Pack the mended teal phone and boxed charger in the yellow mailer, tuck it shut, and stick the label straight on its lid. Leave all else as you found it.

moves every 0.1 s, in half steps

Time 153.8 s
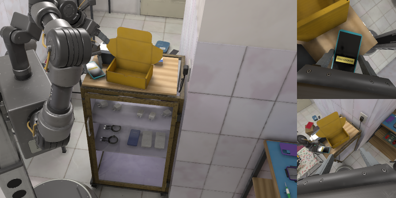C541 R454651508546576546578491438082e447607420 L431742580520593469416500446072e361674628

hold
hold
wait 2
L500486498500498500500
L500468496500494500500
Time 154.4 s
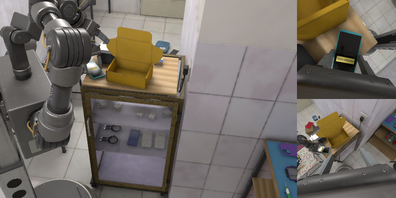C541 R454651508546576546578491438082e447607420 L431742580520593469416500446072e361673628

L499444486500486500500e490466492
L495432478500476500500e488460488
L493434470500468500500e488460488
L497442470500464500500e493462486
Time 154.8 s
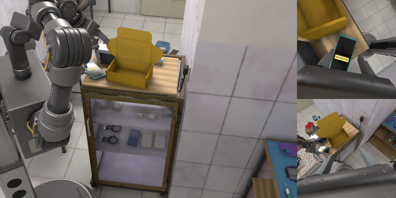C541 R453651508546576546578491438082e447607420 L430730576525593472425500434072e359666626

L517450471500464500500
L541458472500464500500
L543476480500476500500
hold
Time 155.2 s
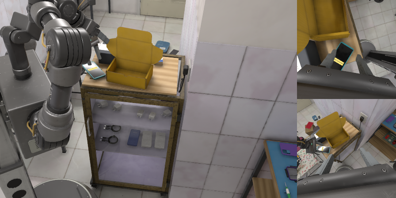C541 R453651508546576546578491438082e447607420 L436722571530593479442500418062e365659622

hold
hold
L494504504500506500505
L492510508500514500517
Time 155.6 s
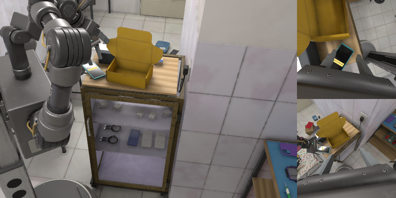C541 R453651508546576546578491438082e447607420 L436722571531593479443500418062e365659622

L486520513500526500500
L481526519500534500520
L477528523500538500500
L477526523498536500506
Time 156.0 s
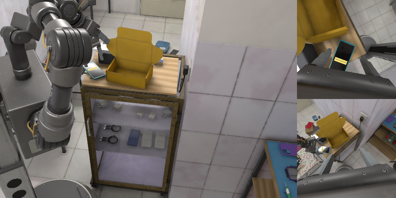C541 R454651508546576546578491438082e447607420 L433727574525593473426500433090e361664625

L483520517500528500500
L488516510500520500500
L494508504
L496502502500504500500
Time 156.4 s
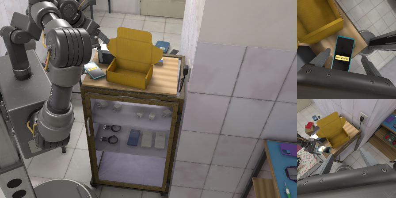C541 R454651508546576546578491438082e447607420 L430730577521593468416500445096e359667626

L498500500
hold
hold
hold
L502516504500498500500
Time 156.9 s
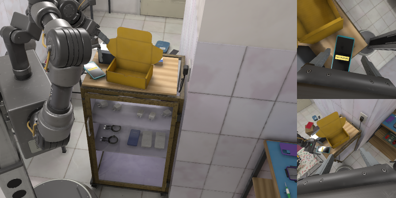C541 R454651508546576546578491438082e447607420 L430730577521593469416500445096e359667626

L504532508500496500497
L504546512
L504548510500498500494e504520506
L502544506500498500500e504516504
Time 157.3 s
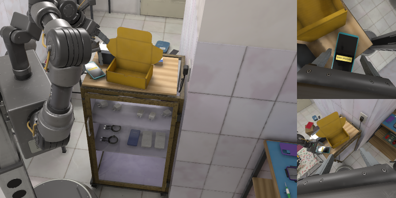C541 R453651508546576546578491438082e447607420 L431738579521593469417500444090e360672627

L502534502
L500520500
hold
hold
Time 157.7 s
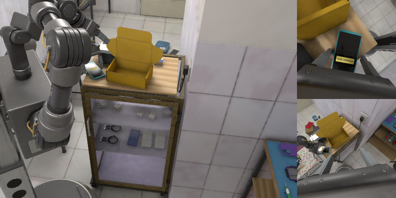C541 R453651508546576546578491438082e447607420 L431742579522593469418500443090e360673628

L500502500500500502465
hold
hold
hold
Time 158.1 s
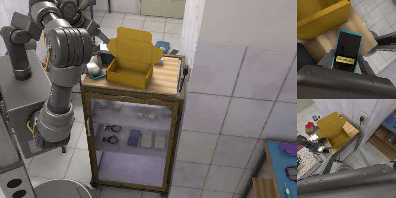C541 R454651508546576546578491438082e447607420 L431742579522593469418500443072e361673628

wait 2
L498500498
L498496500
L498490500
L500484500
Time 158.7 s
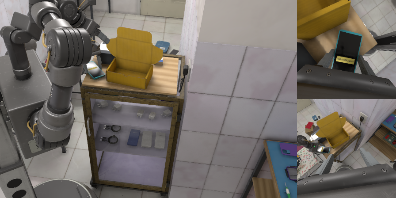C541 R454651508546576546578491438082e447607420 L431742580521593469418500443072e361673628

L500478498
L500478498
L500480498
L500484500
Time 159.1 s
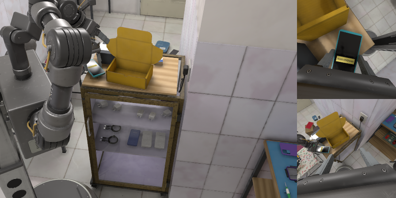C541 R454651508546576546578491438082e447607420 L431739579521593469418500443072e360671627

hold
hold
hold
L498490496500496498500
L498480490500490498500
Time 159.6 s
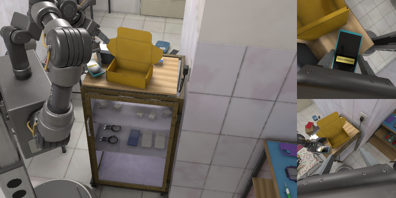C541 R454651508546576546578491438082e447607420 L431737579521593469418500443072e360671627

L497466484500482500500
L495454480500478500500
L495442474500472500500
L499438472500466500500
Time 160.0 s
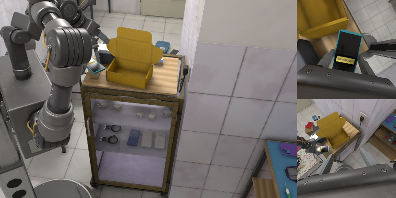C541 R454651508546576546578491438082e447607420 L430729576526593473428500431072e358667626

L521446471500466500500e521452479
L547460472500468500500e545452476
L571476477500474500500e569462475
L583488481500478500500e579474475
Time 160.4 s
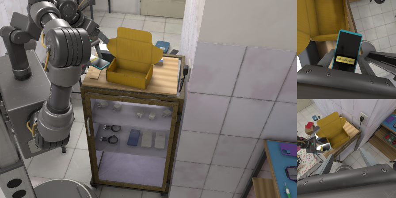C541 R453651508546576546578491438082e447607420 L438721570531593480445500417072e367658621

L589496483500480500500e583480473
L587496485500480498500e581482469
L588496487500480498500e579486469
L588496491500480498500e575490467
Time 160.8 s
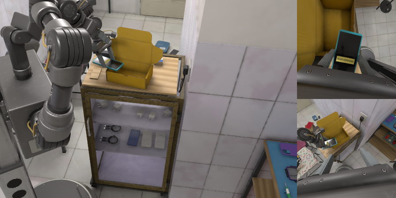C541 R454651508546576546578491438082e447607420 L456721567534593484457500410072e383654616

L590500497500480500500e573494465
L588502503500482500500e567498465
L582504509500484498500e561502468
L570504511500488498500e551504472
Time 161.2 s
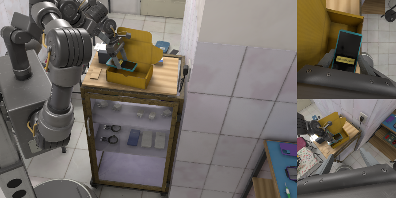C541 R454651508546576546578491438082e447607420 L474721567535593488469500405072e397654608

L552504510500492498500
L534502509500494500500
L518500505
hold
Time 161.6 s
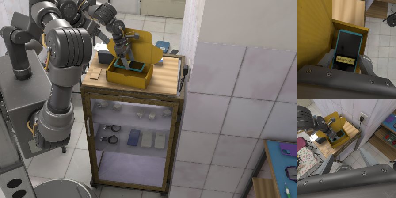C541 R454651508546576546578491438082e447607420 L482723569536593490473499404072e403655605

L500496500
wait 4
L498496498
hold
hold
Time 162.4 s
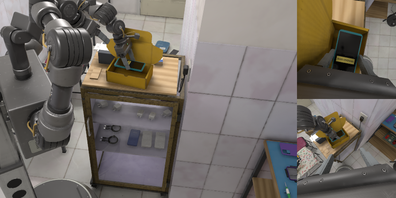C541 R454651508546576546578491438082e447607420 L482722569536593490473499404072e403655605

hold
L498514500
L498532500
L498554500
L500564500
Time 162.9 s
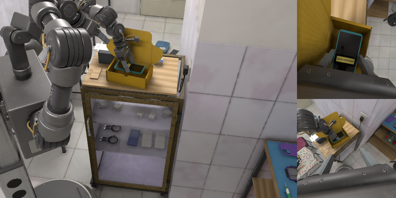C541 R454651508546576546578491438082e447607420 L482728569536593490473500404072e404658607

L498566500
L498560500
L498546498
L498532498502500498510
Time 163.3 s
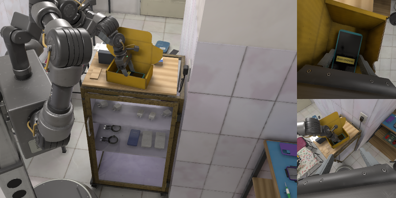C541 R454651508546576546578491438082e447607420 L482741569536593490473499404072e407666609

L498514498
L498504498500500500500
hold
L500500500
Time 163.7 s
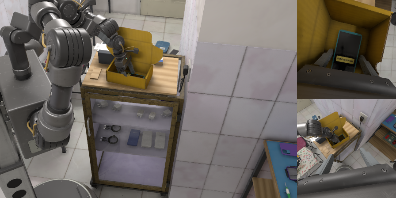C541 R453651508546576546578491438082e447607420 L482743569536593490473500404082e407667609

hold
hold
hold
hold
L500482500
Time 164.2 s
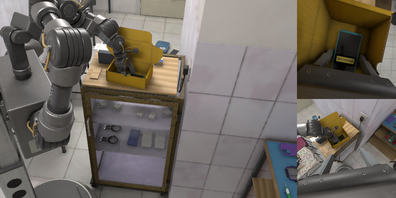C541 R453651508546576546578491438082e447607420 L482743569536593490473500404082e407667609

L500460500e492468492
L500428500
L496406498500498500500
L474400493
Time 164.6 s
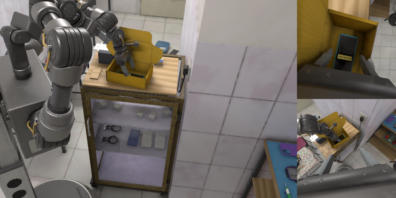C541 R454651508546576546578491438082e447607420 L482731569536593490474500404082e404659607

L446412490
L418434495500500496500
L400454504498500492500
L393474520495500486500
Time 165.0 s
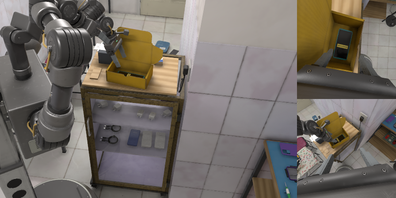C541 R454651508545576546578491438082e447607420 L467716567539592490474500403082e391652611

L391488534495498482500e366522559
L394496542495498480500e354538558
L396498546493498478500e346554550
L404496556493498478500e341568542
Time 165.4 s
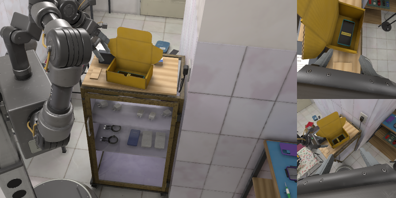C541 R454651508546576546578491438082e447607420 L446714575551585487476500403082e363659622

L417496571493498482500
L451496592496496488500
L488496607498494494500
L518494615498494498500
